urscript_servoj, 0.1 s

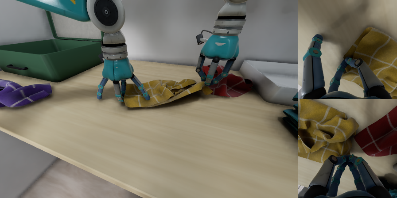R joints 90 48 -92 98 -86 71 5, 470 -169 861, 1 0 -100, -47 -88 0, 0, tips 0 -6 122, 4 0 123, 0 5 122, -6 0 122. L joints 84 36 -89 95 -95 72 77, 445 97 813, 1 0 -100, 100 0 1, 0, tips 0 2 123, 77 0 121, 0 -7 123, -79 0 121. Torso joints 405. Base. Head 2 36. Camera 165 3 1012, 81 3 -59, 4 -100 0
servoj([1.5644, 0.8420, -1.6092, 1.7128, -1.5062, 1.2395, 0.0869]) # right
rq_move(255) # right
set_thumb([0.000, -0.006, 0.122]) # right
set_index([0.004, 0.000, 0.123]) # right
set_middle([0.000, 0.005, 0.122]) # right
set_ring([-0.006, 0.000, 0.122]) # right
servoj([1.4618, 0.6252, -1.5553, 1.6626, -1.6522, 1.2603, 1.3450]) # left
rq_move(255) # left
set_thumb([0.000, 0.002, 0.123]) # left
set_index([0.077, 0.000, 0.121]) # left
set_middle([0.000, -0.007, 0.123]) # left
set_ring([-0.079, 0.000, 0.121]) # left
set_torso([0.405])
set_base([0.000, 0.000, 0.0000])
set_head([0.0355, 0.6278])

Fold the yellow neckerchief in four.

servoj([1.5644, 0.8415, -1.6090, 1.7113, -1.5051, 1.2402, 0.0857]) # right
rq_move(254) # right
set_thumb([0.000, 0.019, 0.102]) # right
set_index([-0.032, 0.000, 0.087]) # right
set_middle([0.000, -0.030, 0.089]) # right
set_ring([0.028, 0.000, 0.089]) # right
servoj([1.4597, 0.6239, -1.5569, 1.6606, -1.6517, 1.2600, 1.3443]) # left
set_thumb([0.000, -0.026, 0.100]) # left
set_index([0.075, 0.000, 0.122]) # left
set_middle([0.000, 0.029, 0.088]) # left
set_ring([-0.075, 0.000, 0.122]) # left
